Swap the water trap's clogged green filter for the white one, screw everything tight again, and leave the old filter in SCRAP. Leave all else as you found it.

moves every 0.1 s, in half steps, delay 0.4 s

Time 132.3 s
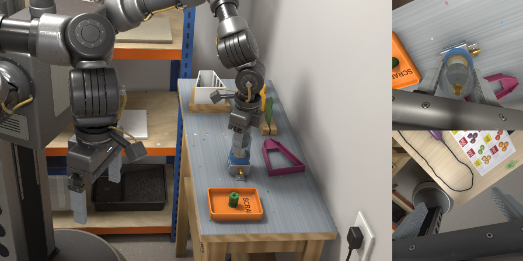C534 R467661435500600500465500406110e405590450 L543712554500600500564500577050e519617608

L500500502500624500500e498498498
L500500502500624500500e502502500
L500500502500624500500
L500500502500624500500
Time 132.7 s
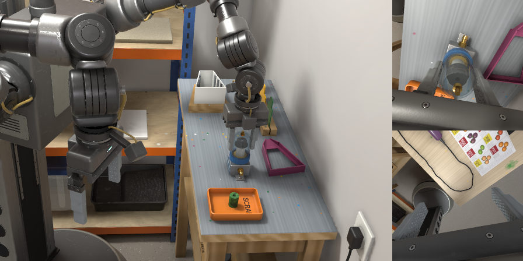C534 R467661435500600500465500406110e405590450 L543712554500600500600500498050e519617608

L500500502500622500500
L500500502500586500500
L500500502500538500500
hold
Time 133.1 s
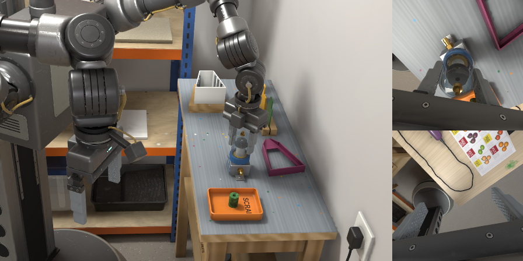C534 R467661435500600500465500406110e405590450 L543712554500600500561500421050e518616607

hold
L500500502500498500511
hold
hold
